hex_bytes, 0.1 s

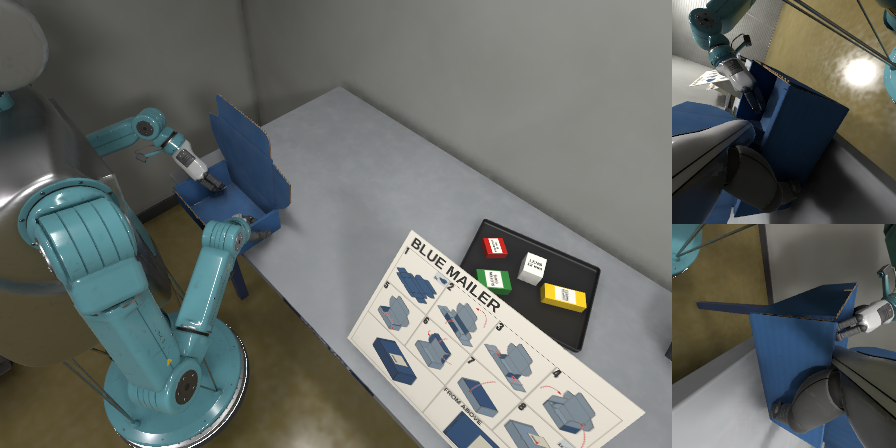R -175 821 617, 63 68 37, -65 19 74, 4, tips 13 39 123, 21 59 124, 4 57 124. L -341 817 790, 32 90 30, -68 -1 73, 18, tips 15 -36 123, 21 -70 125, 4 -69 124. Base. Camera 1622, 1 79 62, 100 -1 0

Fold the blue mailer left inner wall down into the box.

800800800800800800FFF800800800800800800800800800800800800800800800D937F38818278007CD80D8007DA80C800800800
